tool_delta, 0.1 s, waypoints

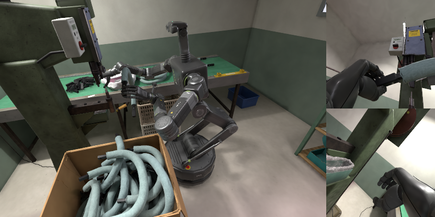R -529 527 1125, -47 83 -29, -71 -55 -43, 32, tips 15 23 125, 21 70 126, 4 70 125, -13 70 121, -28 73 110. L -257 418 807, -100 -7 2, -4 79 61, 14, tips 14 -31 124, 23 -59 125, 4 -62 125, -13 -65 122, -28 -58 109. Base. Camera 1494, -4 57 82, 100 7 0

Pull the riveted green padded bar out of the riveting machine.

R508546406497501501529t500484500i500516500m500516500r500516500l501514500 L479505483509494474486t511456476i498516493m501516492r501509497l500500500 B500500500
